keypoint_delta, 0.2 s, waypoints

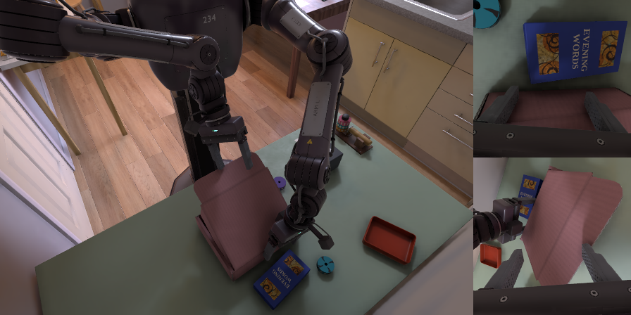R -23 566 443, 27 86 -42, -83 43 34, 79. L 101 755 297, -23 96 -16, -80 -28 -54, 90. Base. Camera 805, -2 77 63, 100 3 0

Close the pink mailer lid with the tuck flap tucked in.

R489515515509471483525487468 L500500500497500498504502503 B500500500
